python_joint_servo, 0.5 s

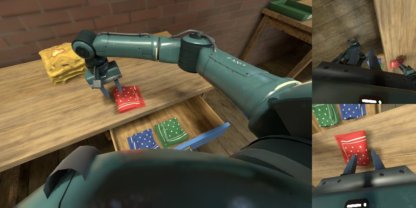R joints 78 10 -83 71 74 -97 60, 517 -40 892, 0 -13 -99, 0 99 -13, 43. L joints 98 90 -65 131 112 -109 -78, 281 348 1094, 7 -5 -100, 83 -55 9, 29. Torso joints 385. Base. Head -25 52. Camera 97 -32 1306, 56 -26 -79, -42 -91 0
right.servo_j([1.362, 0.179, -1.449, 1.245, 1.288, -1.696, 1.051])
right.gripper.move(0.043)
left.servo_j([1.715, 1.578, -1.139, 2.290, 1.957, -1.907, -1.358])
left.gripper.move(0.029)
torso.move(0.385)
base.move(0.000, 0.000, 0.000)
head.move(-0.437, 0.906)

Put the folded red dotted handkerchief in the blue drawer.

right.servo_j([1.303, 0.168, -1.471, 1.204, 1.246, -1.641, 1.058])
right.gripper.move(0.046)
